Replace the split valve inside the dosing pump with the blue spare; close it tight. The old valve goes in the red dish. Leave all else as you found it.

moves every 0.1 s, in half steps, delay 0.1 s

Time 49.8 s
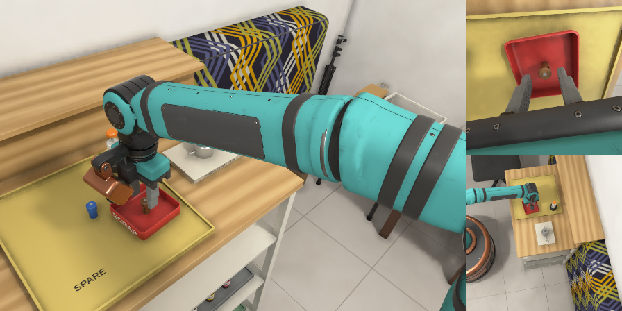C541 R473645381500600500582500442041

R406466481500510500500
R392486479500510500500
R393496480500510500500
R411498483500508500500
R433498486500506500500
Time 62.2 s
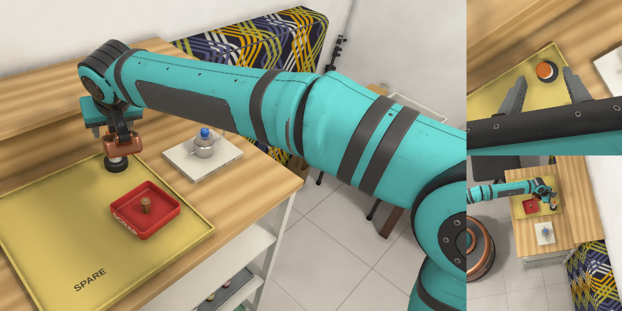C541 R451630414479587544590500544057

R496582509
R497576507
R498560504
R500542500
R501524498
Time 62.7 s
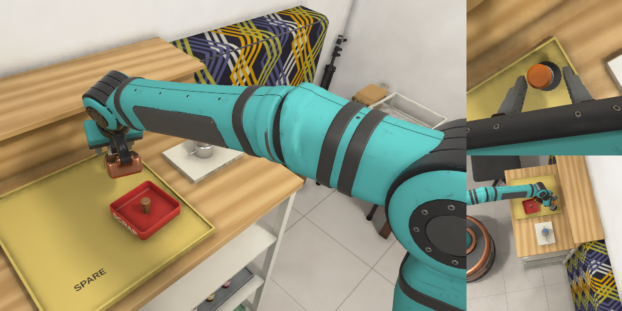C541 R450646416479588544590500544057

hold
hold
hold
R501498498499500502460
R501498498499500502460
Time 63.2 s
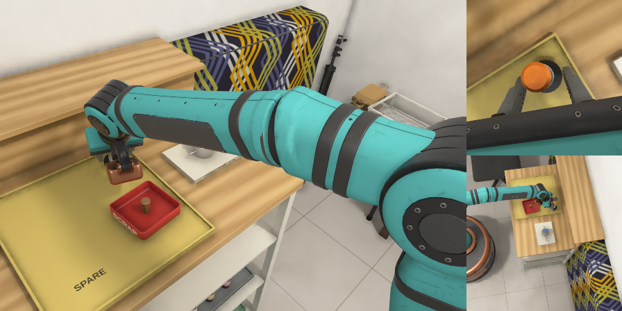C541 R450649416479588544590500544057

R503498499500500500460
R503498499500500500468
hold
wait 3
R501486498
R501472498
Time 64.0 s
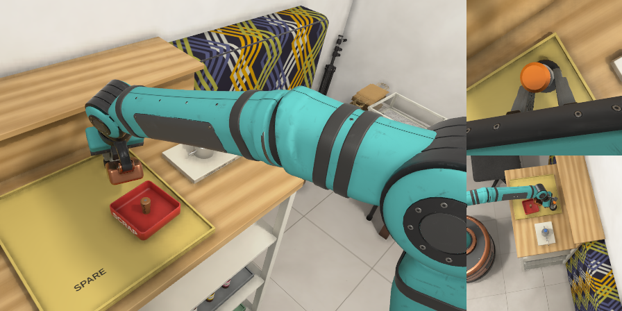C541 R450649416479588543590500544029

R501454498
R503440499
R510418503
R523402507
R551396514
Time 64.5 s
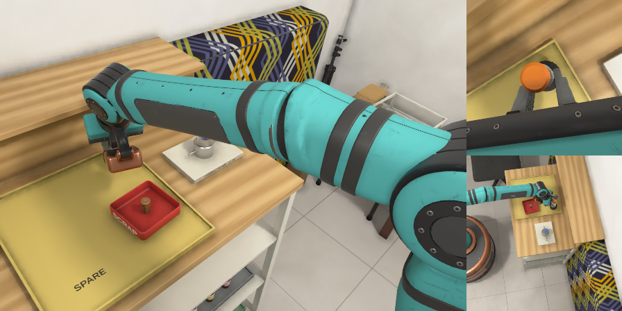C541 R451639417479588543590500544029

R580406523
R605426531
R618444535
R627460537
R631470537
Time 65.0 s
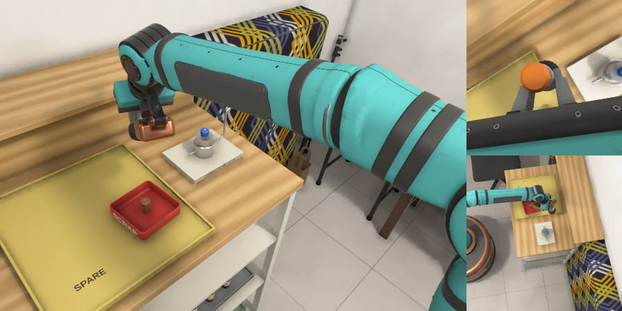C541 R468623422478588543590501544029

R633474538
R631478537
R625484536
R614494531
R581514522
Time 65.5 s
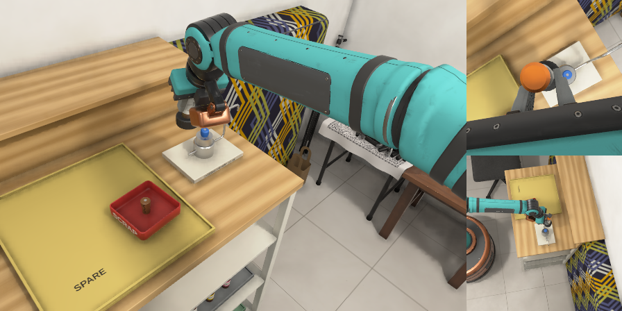C541 R494619430478588543590501544029

R546530511
R516530503
hold
R502504496
hold
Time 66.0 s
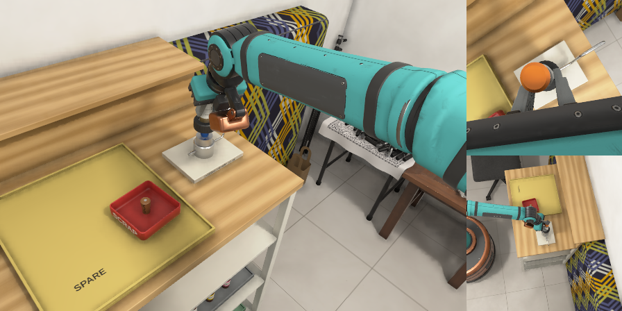C541 R502624433479588543590500544029

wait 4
R500496496
hold
hold
hold
R499498497
R499502497
R499506497
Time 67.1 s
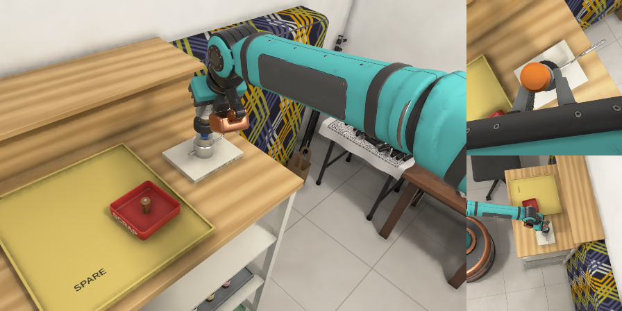C541 R502624432479588543590500544029

R502508496
R502510496
R501510498
R501510498
R501510498
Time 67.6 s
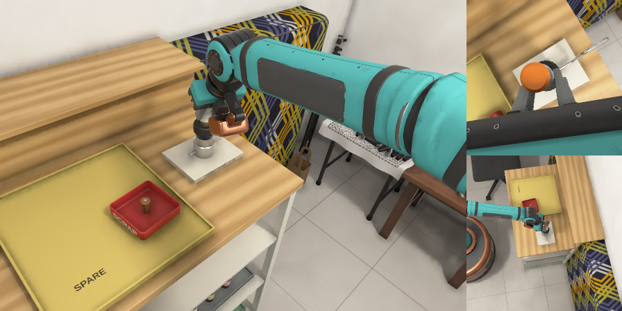C541 R502626432479588543590500544029

R502510496
R502512496
R502512496
R501512498
R499510497
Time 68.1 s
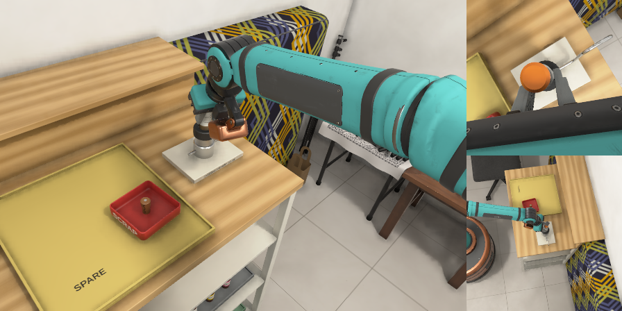C541 R502629432479588543590500544029

R499510497
R499510497
R501510498
R501510498
R502510496
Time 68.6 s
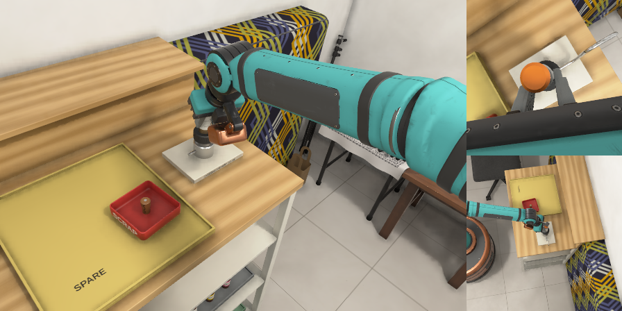C541 R502632433479588543590500544029

R502508496
hold
hold
R501496498
hold
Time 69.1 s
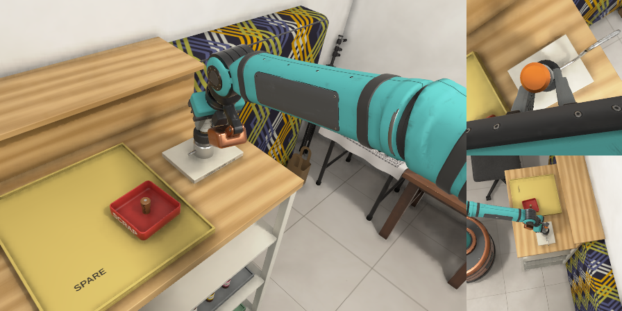C541 R502633433478587544590500544029

hold
hold
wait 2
R500498496500500500537
hold
hold
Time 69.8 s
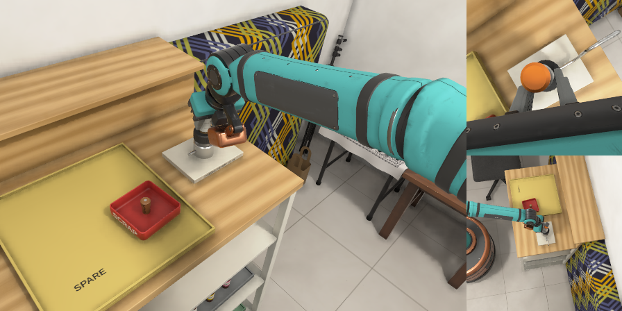C541 R502633432479588543590500544043

hold
hold
R501496498
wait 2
R503506495502500501500
R504518491
R504532491
R503540495
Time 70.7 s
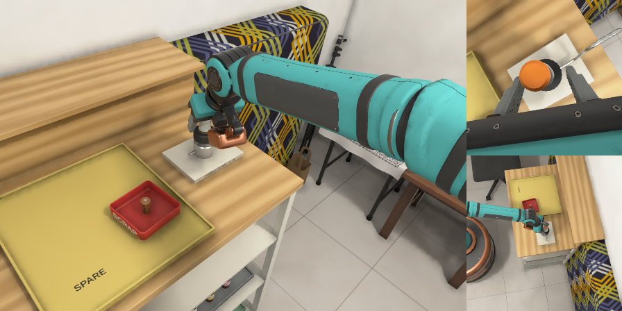C541 R502634432479587544590500544066

R499538502
R497532505
hold
R499506502
hold
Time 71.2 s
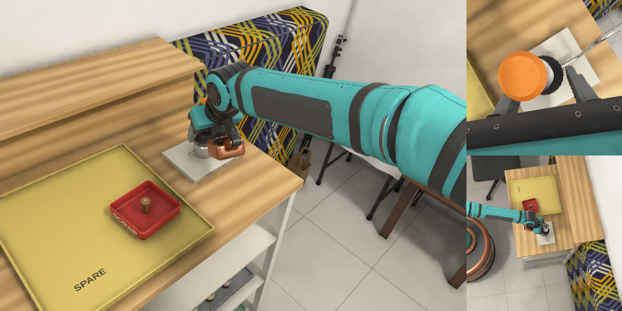C541 R502642432479587544590500544066

R501498498501500498460
R501498498501500498460
R501496498500500500460
R501496498500500500490
R501496498500500500490
R501496498500500500490
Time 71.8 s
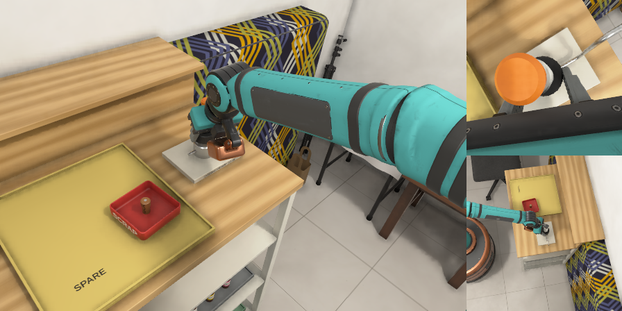C541 R502642433479587544590500544054

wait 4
R497496496500520500500
R494496495500540500500
R493496497500564500500
R491498496500578500500
R492498500500592500500
R492498501500604500500
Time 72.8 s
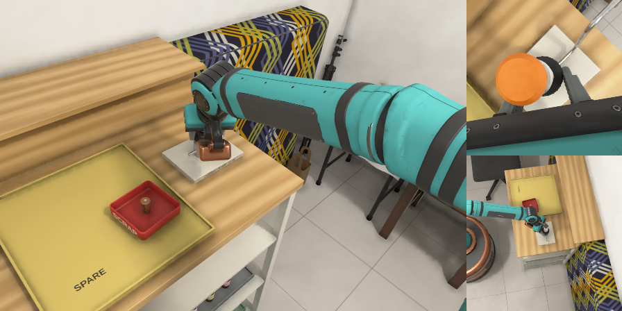C541 R502642433493587548599500515054

R494498502500614500500
R495498505502620502500
R497498505503624501500
R498498505503624501500
R499498506504624502500
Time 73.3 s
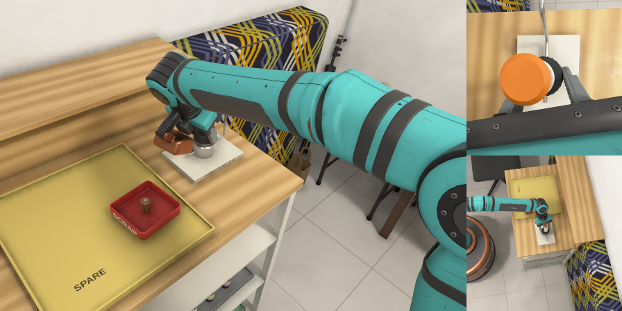C541 R502642433530588537579498439054

R502498507504624501500
R503498507504624500500
R504498506504624500500
R505498505504624499500
R506498502504624498500
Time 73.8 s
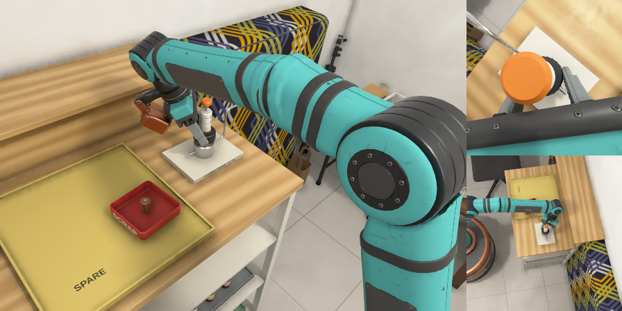C541 R502642433548588500503498400054

R506498499504618497500
R503498497503598497500
R502498495503572496500
R504498495502542496500
R503498494502512496517
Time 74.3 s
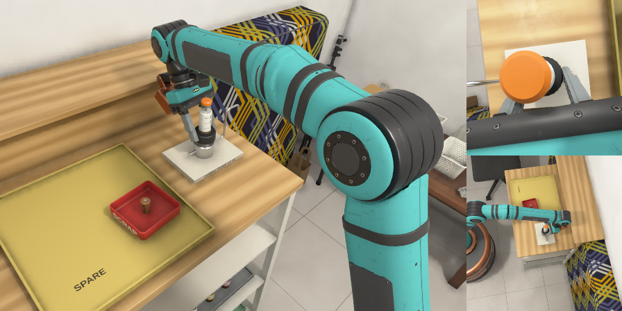C541 R502642433535587466432498426054

R503498494503478497500
R501498496501442499500
R500498497501406499500
R502498499502378499500
R501496497502362499500
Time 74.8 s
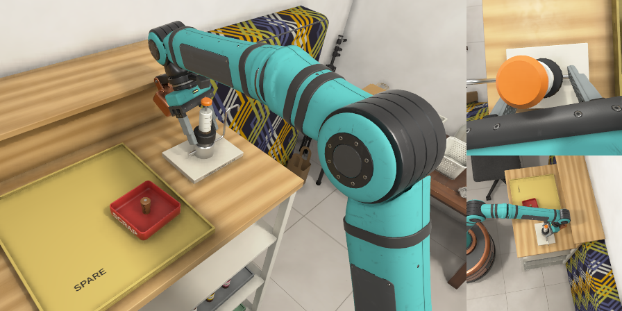C541 R502642432541587473446499416071

R501494497502356499500
R502496498500356500500
R500496500500356500500
R502496500500356500500
R501496498502356501500
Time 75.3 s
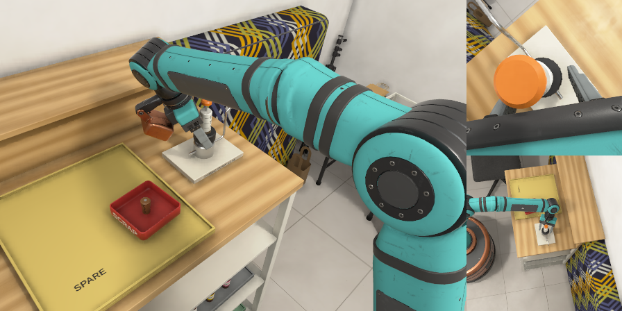C541 R503642432545587519541499409071

R500496497502360501500
R500496497501366501500
R499496498501380502500
R499498498501392502500
R500496498500402502494
